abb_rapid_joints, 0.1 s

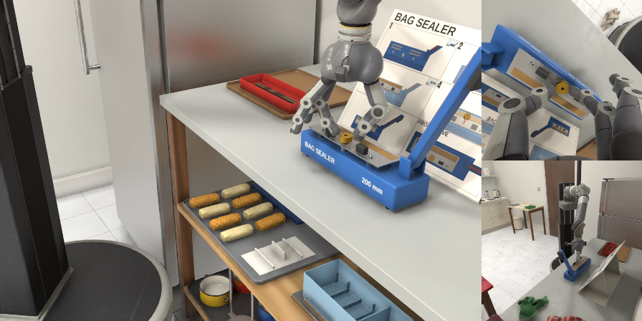R joints -1 78 -33 57 23 65 148, 746 -174 104, 0 0 -100, -95 32 0, 25, tips 0 -25 175, 30 95 176, 0 23 178, -30 95 176. Torso joints 945. Base. Camera 666 -1195 547, -11 88 -46, 99 12 -1
MoveAbsJ [-1.4,77.8,-33.2,57.0,23.2,64.7,148.3], vmax, fine, tool0;
g_MoveTo 25.1;
Set_thumb [0.0,-25.2,175.5];
Set_index [30.3,94.9,175.8];
Set_middle [0.0,23.2,177.8];
Set_ring [-30.3,94.7,176.0];
Set_torso [944.8];
Set_base [0.0,0.0,0.0];

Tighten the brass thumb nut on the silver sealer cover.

MoveAbsJ [0.1,76.4,-29.7,57.4,19.4,63.6,133.0], vmax, fine, tool0;
g_MoveTo 31.1;
Set_thumb [0.0,-28.4,175.5];
Set_index [30.3,102.9,171.4];
Set_middle [0.0,25.8,177.9];
Set_ring [-30.3,103.2,171.5];
